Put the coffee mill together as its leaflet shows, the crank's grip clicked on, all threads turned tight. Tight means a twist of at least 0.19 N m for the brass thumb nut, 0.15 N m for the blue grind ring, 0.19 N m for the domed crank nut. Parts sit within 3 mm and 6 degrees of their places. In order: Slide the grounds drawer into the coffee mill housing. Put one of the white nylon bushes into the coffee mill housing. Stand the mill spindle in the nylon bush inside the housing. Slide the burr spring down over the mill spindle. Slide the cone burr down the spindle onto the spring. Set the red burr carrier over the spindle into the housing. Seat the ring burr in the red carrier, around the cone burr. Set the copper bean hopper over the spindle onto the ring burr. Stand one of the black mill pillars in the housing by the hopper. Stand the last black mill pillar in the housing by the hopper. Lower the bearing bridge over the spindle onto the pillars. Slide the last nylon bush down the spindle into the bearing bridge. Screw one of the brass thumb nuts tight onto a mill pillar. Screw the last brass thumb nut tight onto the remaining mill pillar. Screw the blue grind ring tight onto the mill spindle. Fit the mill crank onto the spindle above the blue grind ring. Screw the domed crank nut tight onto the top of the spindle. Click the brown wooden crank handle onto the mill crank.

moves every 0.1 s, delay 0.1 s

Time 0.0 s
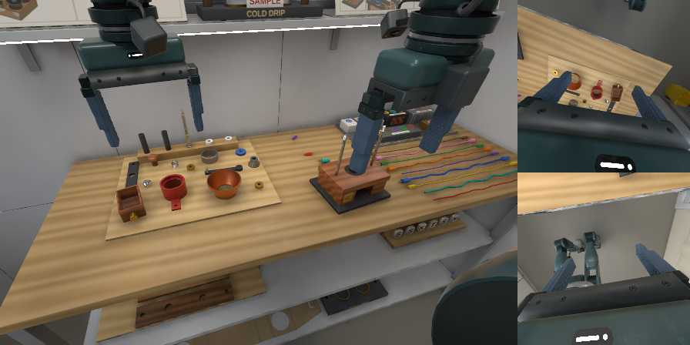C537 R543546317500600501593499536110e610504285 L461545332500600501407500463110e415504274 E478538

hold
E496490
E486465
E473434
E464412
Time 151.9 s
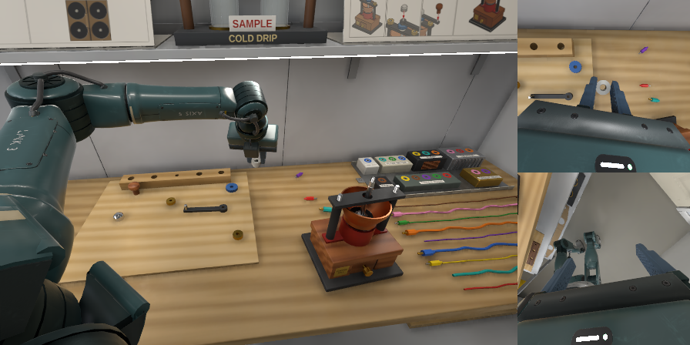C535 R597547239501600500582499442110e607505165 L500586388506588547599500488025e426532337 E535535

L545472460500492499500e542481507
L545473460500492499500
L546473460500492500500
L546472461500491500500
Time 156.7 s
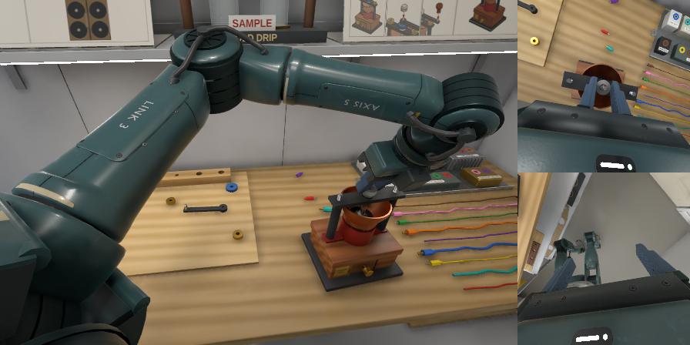C535 R597546239501600500582499442110e607505165 L551573342491588547598499521025e483519333 E535535

L500505500
L500500500500500500500
hold
hold
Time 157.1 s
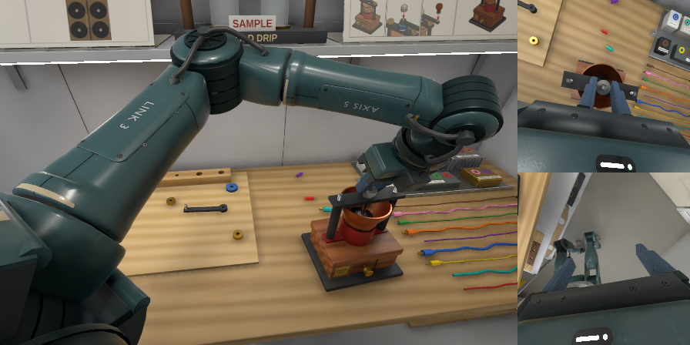C535 R597547239501600500582499442110e607505165 L551573342491588547598498521025e483520333 E535535

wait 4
L500501500
L500502500
L499502500
L498502500
hold
L498501500
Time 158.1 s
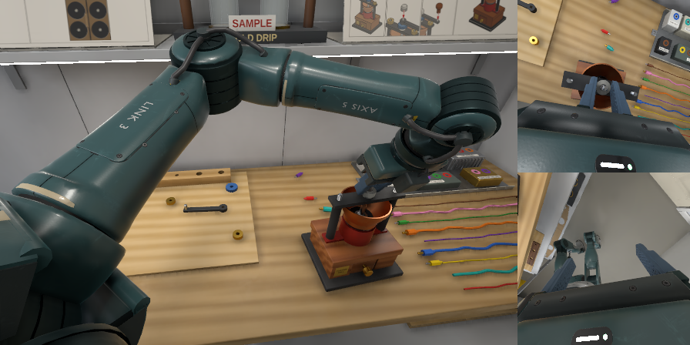C535 R597547239501600500582499442110e607505165 L551574342491588547598498521025e483520333 E535535

L499502500
L500504500
L500505500
L500504500
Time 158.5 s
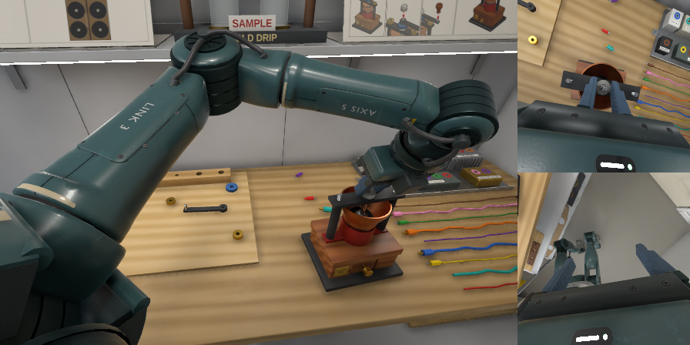C535 R597546239501600500582499442110e607505165 L551575342491588547598498521025e483520333 E535535

hold
hold
L499501500
L499500499
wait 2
L499500500500500500519
hold
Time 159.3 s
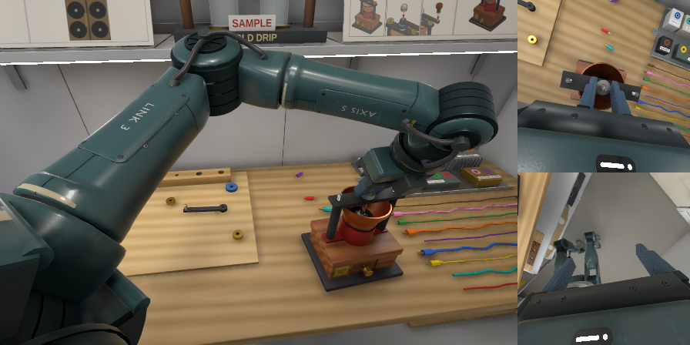C535 R597546239501600500582499442110e607505165 L551575342491588547598498521025e483520333 E535535

hold
hold
hold
hold
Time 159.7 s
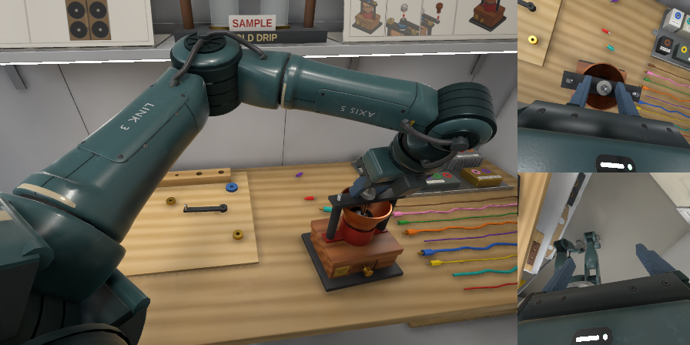C535 R597546239501600500582499442110e607505165 L550575342491588547598498521044e483520333 E535535

L500496500
L500491500
L499481500
L497471501499500500500
L489468504498500500500
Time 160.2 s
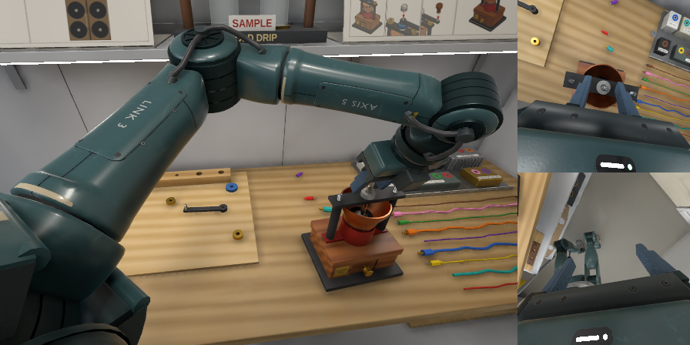C535 R597546239501600500582499442110e607505165 L550571342491588547598498521044e482519333 E535535

L476473509497499500500
L460483515496498499500
L448491520494498499500
L442499522494498499500
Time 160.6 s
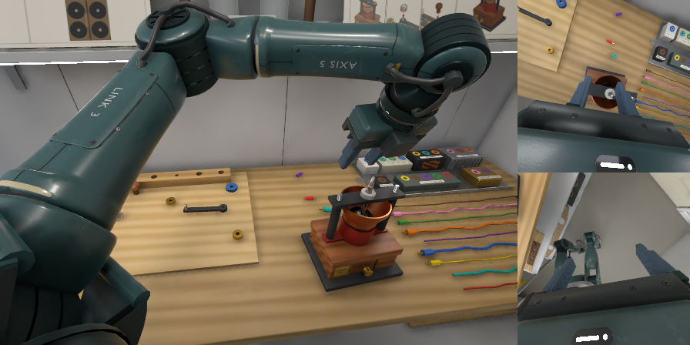C535 R597547239501600500582500442110e607505165 L540560345491590543597498522044e471514335 E535535

L442508521494498499500
L444517520493498499500
L447525519493498499500e445517498
L447531519493497499500
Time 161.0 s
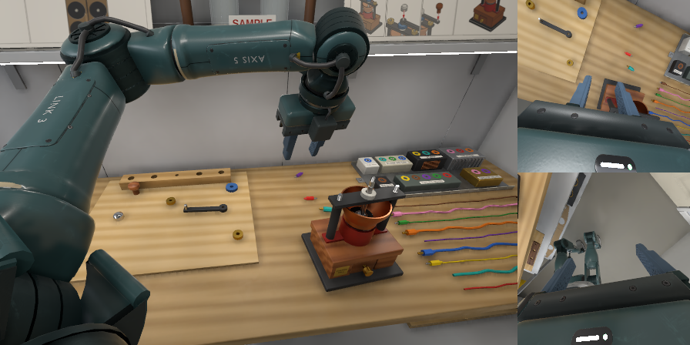C535 R597546239501600500582500442110e607505165 L516563355493594534597499525044e446520339 E535535

L448532518493497499500
L448533518494498499500
L448533519494498498500
L448533519494498498500
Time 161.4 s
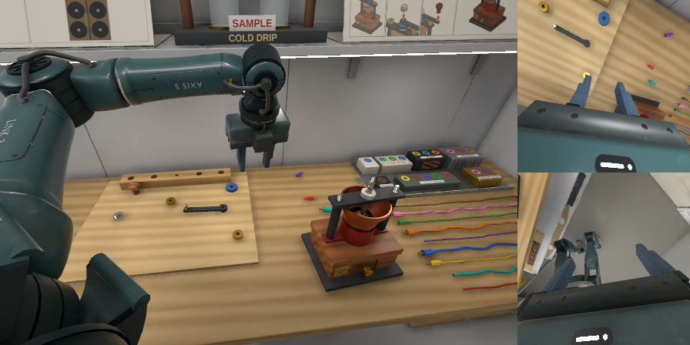C535 R597547239501600500582500442110e607505165 L490578364494597523596499529044e418532333 E535535

L449532519494498498500
L448532518493498499500
L448532518493497498500
L448532519494497498500
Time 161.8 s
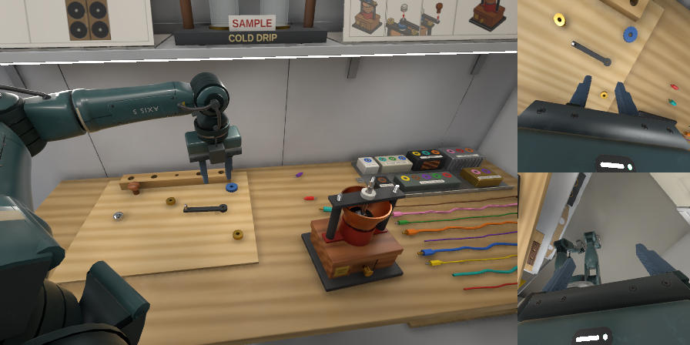C535 R597546239501600500582500442110e607505165 L471591371496599515595500531044e408537327 E535535

L448532519494498498500
L449531519494498498500
L452530518495498498500
L459526515496498499500
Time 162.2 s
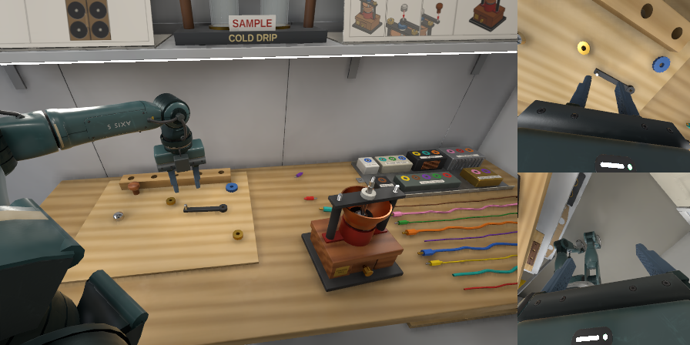C535 R597546239501600500582500442110e607505165 L449604380499600505594499534044e400542321 E535535

L472517510497499500500
L485509505
L495503502500500500500
hold
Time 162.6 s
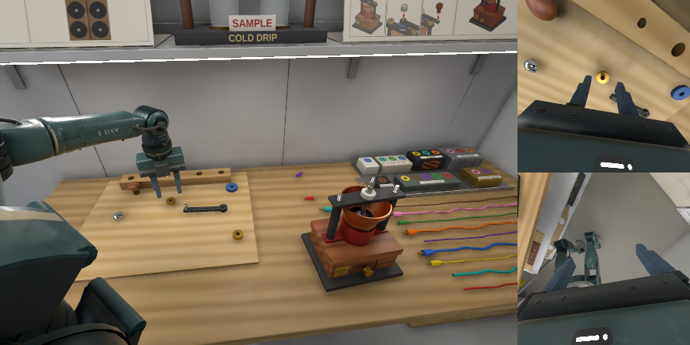C535 R597546239501600500582499442110e607505165 L435613384500600500593500536044e400543320 E535535

hold
hold
hold
L500503500
L500507499
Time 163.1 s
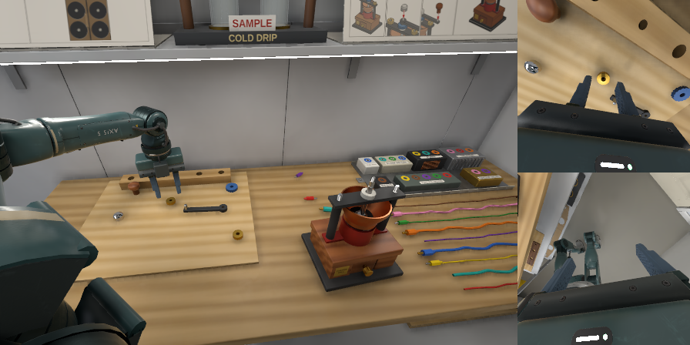C535 R597546239501600500582499442110e607505165 L435613385500600500593500536044e400543320 E535535

L501513499
L501517499
L500515499
L500509499
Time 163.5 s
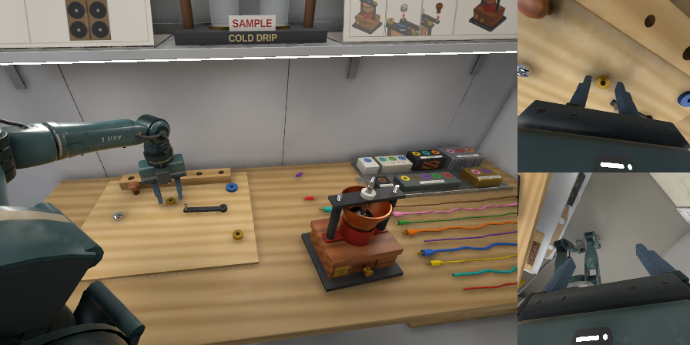C535 R597546239501600500582499442110e607505165 L436619384500600500593500536044e400544321 E535535

L500504499
hold
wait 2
L500500501500500500460
L500500501500500500460
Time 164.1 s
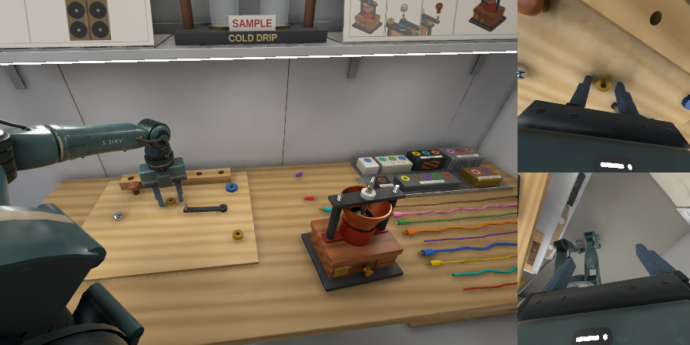C535 R597546239501600500582499442110e607505165 L436620384500600500593500536044e400544321 E535535

L500500500500500500461
hold
hold
hold
